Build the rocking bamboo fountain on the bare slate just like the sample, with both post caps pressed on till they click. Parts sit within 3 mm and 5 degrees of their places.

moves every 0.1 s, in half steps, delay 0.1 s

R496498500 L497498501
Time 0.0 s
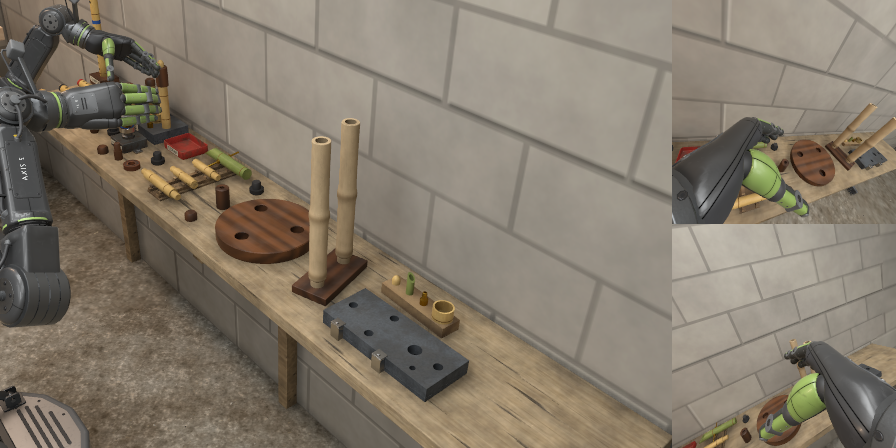C532 R407628551520546587595470494096t515488623i521606624m504606625r487607622l472604602e390667459 L383655659551557436422499437096t515512623i521394624m504394625r487393622l472396602e291687667

hold
Li501500500r500511501l500502501
Li502500500m501500500r500542494l502524507
Li502500500m502500500r502563467l506554496
Lr503550448l507561468
Ll505538455
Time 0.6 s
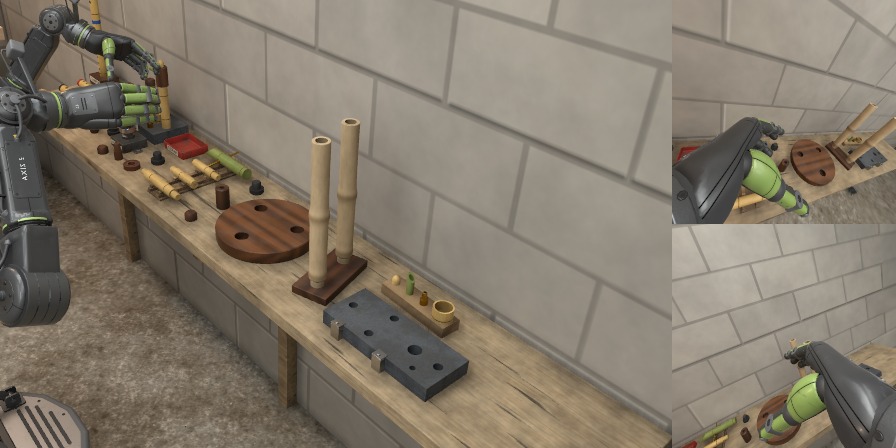C532 R407628551520546587595470494096t515488623i521606624m504606625r487607622l472604602e390667459 L383655659551557436422499437096t515512623i523395624m505394625r488438613l474424609e291687667

Ll501511465
Ll500500486
Lr500500495l501500495
Ll501499497
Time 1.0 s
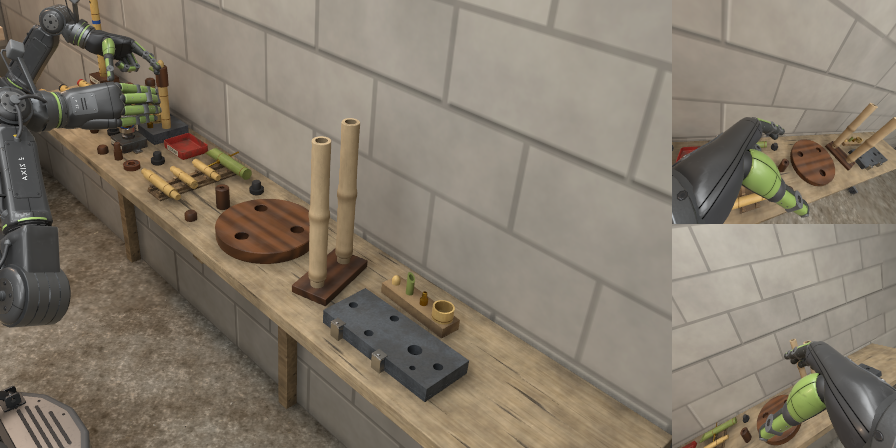C532 R407628551520546587595470494096t515488623i521606624m504606625r487607622l472604602e390667459 L383655659551557436422499437096t515512623i523394624m506394625r490460571l478462563e291687667

Ri501500500r500489501l500498501 Lr500500498l501500498
Ri502500500m501500500r500458494l502476507 Lr500500499l500499499
Ri502500500m502500500r502437467l506446496
Rm502500500r503450448l507439468
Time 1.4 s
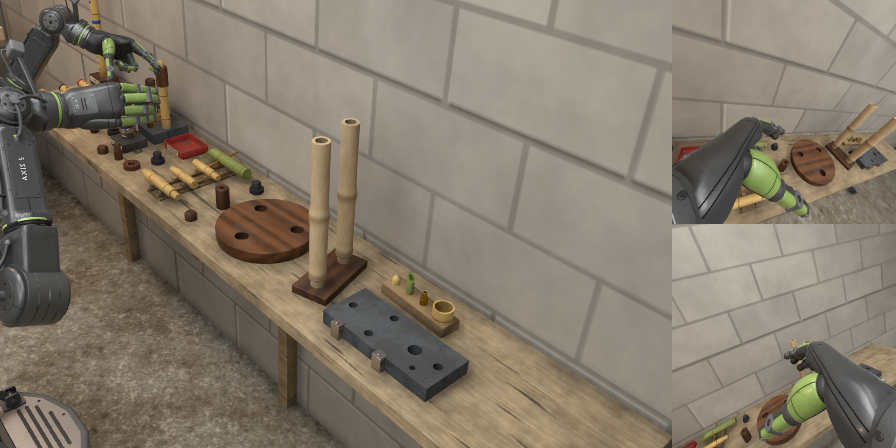C532 R407628551520546587595470494096t515488623i522605624m504606625r487589622l472597606e390667459 L383655659551557436422499437096t515512623i523394624m506394625r490460567l479462560e291687667

Rl505462455
Rl501489465
Rl500500486
Rr500501495l501500495
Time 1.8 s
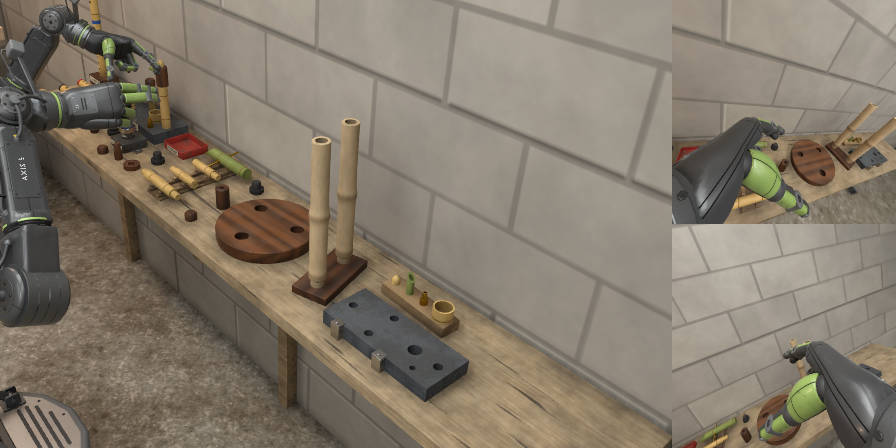C532 R407628551520546587595470494096t515488623i523606624m506606625r490540571l479538566e390667459 L383655659551557436422499437096t515512623i523394624m506394625r490460566l479461560e291687667

Rl501501497 B501498500
Rl500501497 B503491500
Rr500500499l500501499 B507482501
L503498495 B511473501
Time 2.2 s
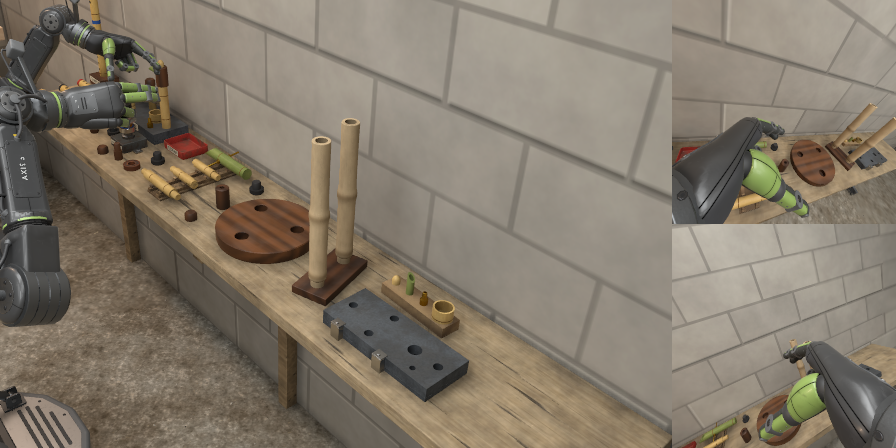C532 R407628551520546587595470494096t515488623i523606624m506606625r490541567l479539560e391667458 L384655658551557436422499437096t515512623i523394624m506394625r490460566l479461560e292687667

B514465501
B516458501
B519451502
B521446502
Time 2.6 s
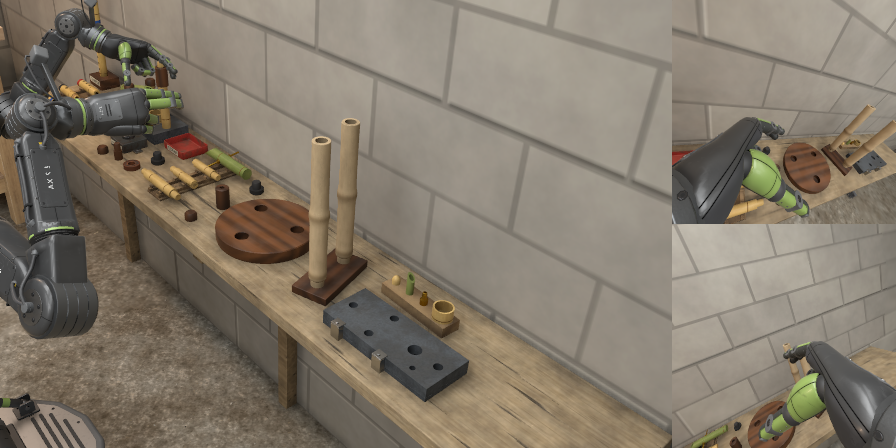C532 R421628544519546587595470495096t515488623i523606624m506606625r490540566l479539560e405667451 L397655651551557436422499437096t515512623i523394624m506394625r490460566l479461560e305687659

B523442502
R501498498 B524439502
B524438502
B524437502
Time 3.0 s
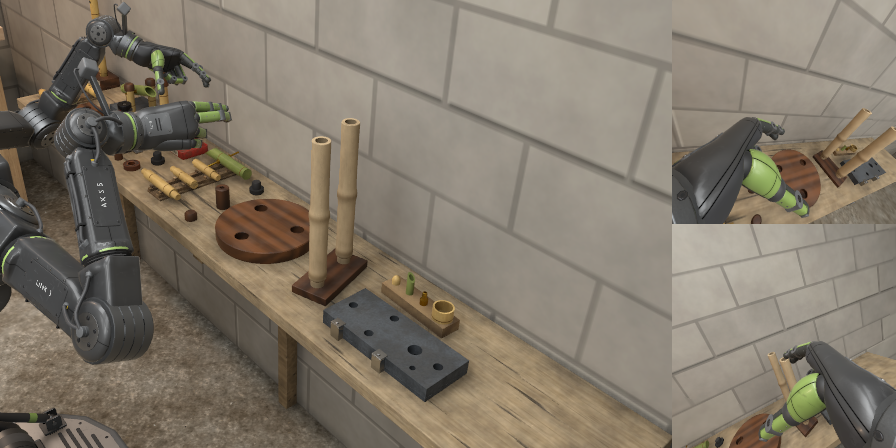C532 R447628530519546587595470495096t515488623i523606624m506606625r490540566l479539560e435667435 L423655637552557437423499436096t515512623i523394624m506394625r490460566l479461560e333687643

B525436502
B524439502
B523442502
B521447502
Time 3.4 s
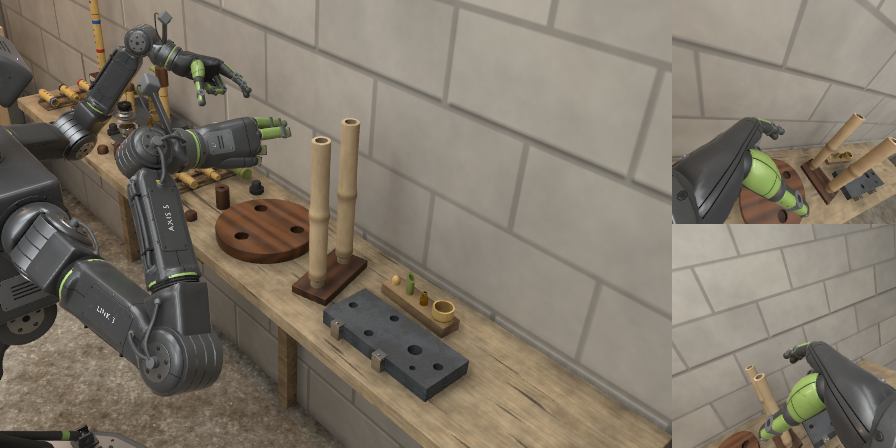C532 R473628516518546587595470496096t515488623i523606624m506606625r490540566l479539560e460667422 L448655623552558437423499436096t515512623i523394624m506394625r490460566l479461560e358687629

B519453501
B516459501
B513466501
B510474501
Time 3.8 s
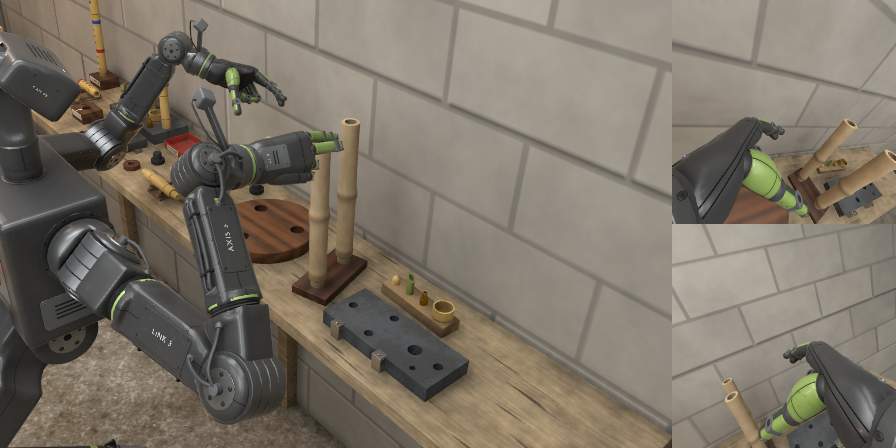C532 R490628508518546587595470496096t515488623i523606624m506606625r490540566l479539560e474666414 L464655615552558437424499436096t515512623i523394624m506394625r490460566l479461560e371687622

B507483500
B503492500
hold
hold
